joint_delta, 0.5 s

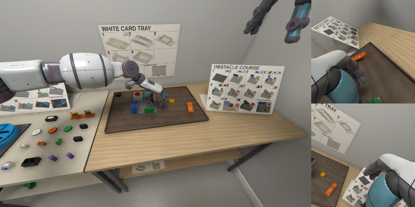R joints 134 63 -55 119 -94 106 -129, 601 -296 468, 0 0 -100, 100 0 0, 119, tips 21 -14 152, 30 130 154, 6 130 155. L joints 126 41 -102 98 117 -44 -40, 733 15 80, 1 -9 -100, -10 99 -9, 42, tips 21 -27 153, 30 -89 155, 6 -89 154. Torso joints 348. Base. Head 2 41. Camera 245 3 505, 75 2 -66, 3 -100 0

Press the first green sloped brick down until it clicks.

R497499498497497498498500t500500500 L473495503487493508486501t500500500i500500500m500500500 B500500500
